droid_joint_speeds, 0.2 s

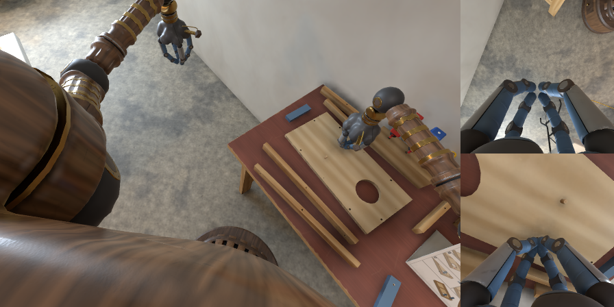R joints 45 55 -88 84 55 -88 -1, 713 -240 48, 0 0 -100, 77 64 0, 0, tips 0 -10 180, 10 0 180, 0 9 179, -9 0 179. L joints 57 62 -68 69 56 -98 54, 749 565 183, 0 0 -100, -64 -76 0, 14, tips 0 17 179, 17 0 179, 0 -17 179, -17 0 179. Torso joints 453. Base. Camera 93 28 876, 41 18 -90, 41 -91 0

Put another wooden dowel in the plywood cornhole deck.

[-0.06, 0.14, 0.18, 0.06, 0.07, -0.15, 0.30, 0.99, 0.000, -0.027, 0.006, 0.033, -0.001, 0.010, 0.001, 0.025, 0.008, -0.029, -0.001, 0.006, 0.03, -0.01, 0.00, 0.05, 0.00, -0.01, 0.01, 0.93, 0.000, 0.000, 0.000, 0.000, 0.000, 0.000, 0.000, 0.000, 0.000, 0.000, 0.000, 0.000, 0.001, 0.000, 0.000, 0.00]
